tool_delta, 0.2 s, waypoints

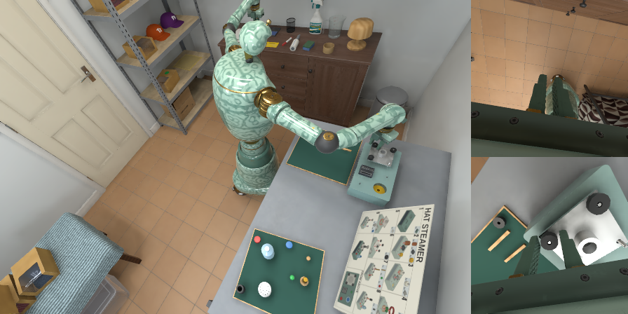R 501 966 644, 0 100 0, 52 0 -85, 31. L -1 839 1731, -1 100 0, 85 1 -53, 11. Base. Camera 1072, -16 81 56, 98 19 0

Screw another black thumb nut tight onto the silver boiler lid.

R500500499500500446500 L500500500 B500500500
